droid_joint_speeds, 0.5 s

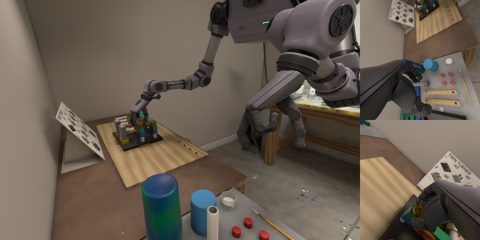R joints 0 22 91 25 -55 -7, 483 -398 141, -1 -2 -100, 99 11 -1, 33, tips 15 23 124, 23 71 126, 5 70 125, -11 40 66, -27 38 59. L joints 9 20 119 31 -103 -49, 449 342 298, 4 37 -93, -52 80 30, 65, tips 15 -7 125, 24 -86 125, 5 -87 125, -11 -40 66, -27 -37 60. Torso joints 796. Base. Camera 772 510 466, -49 -81 -32, -84 53 -5

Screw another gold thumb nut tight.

[0.60, 0.17, -0.73, 1.12, -0.92, -2.33, 0.65, 0.000, 0.000, 0.000, 0.000, 0.000, 0.000, 0.000, 0.000, 0.000, 0.000, 0.000, 0.000, 0.000, 0.000, 0.000, 0.00, 0.00, 0.00, 0.00, 0.00, 0.00, 0.33, 0.000, 0.000, 0.000, 0.000, 0.000, 0.000, 0.000, 0.000, 0.000, 0.000, 0.000, 0.000, 0.000, 0.000, 0.000, 0.000, 0.000, 0.000, 0.000]
